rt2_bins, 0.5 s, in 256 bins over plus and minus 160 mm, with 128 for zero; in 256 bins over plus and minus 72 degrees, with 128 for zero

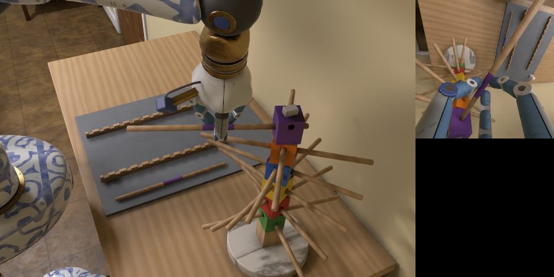R 491 -221 366, 8 26 -96, 35 89 27, 16, tips 0 -14 148, 13 10 147, -15 10 147. Base. Camera 284 -680 807, 28 67 -68, 92 -38 0

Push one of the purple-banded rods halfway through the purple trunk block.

0 150 120 128 128 128 128 232 128 128 128 128 128 128 128 128 128 128 128 128
